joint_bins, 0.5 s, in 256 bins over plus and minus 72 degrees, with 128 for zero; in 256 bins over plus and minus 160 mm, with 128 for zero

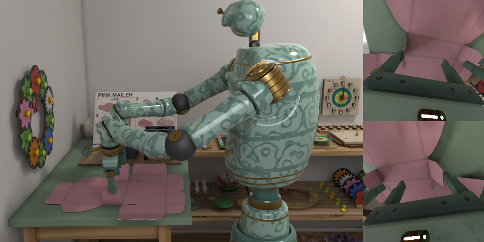R joints 62 18 -57 68 95 -102 70, 557 -95 76, 0 26 -97, 1 -97 -26, 97. L joints 61 17 -57 69 95 -103 73, 552 88 75, 0 -26 -97, 1 -97 26, 98. Torso joints 355. Base. Camera 315 1429 600, 0 -97 -22, -100 0 -1

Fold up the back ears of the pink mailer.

119 127 139 122 131 145 106 87 119 127 139 122 130 146 106 88 128 128 128 128
